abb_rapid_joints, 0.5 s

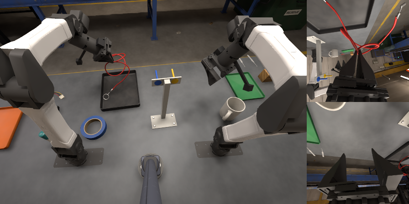R joints -4 -11 104 71 80 -34, 311 -309 167, 29 16 -94, -53 85 -2, 75. L joints 8 14 84 60 49 -84, 460 164 169, 18 -69 -70, 95 -5 30, 6. Camera -90 -4 632, 55 -3 -84, -6 -100 0
T_ROB_R: MoveAbsJ [-3.6,-11.3,103.7,70.9,79.6,-34.1], vmax, fine, tool0;
T_ROB_R: g_MoveTo 74.7;
T_ROB_L: MoveAbsJ [8.0,13.9,84.3,60.2,48.7,-83.8], vmax, fine, tool0;
T_ROB_L: g_MoveTo 5.6;

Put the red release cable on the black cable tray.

T_ROB_L: MoveAbsJ [14.2,5.5,105.4,47.4,53.2,-71.9], vmax, fine, tool0;
T_ROB_L: g_MoveTo 0.0;
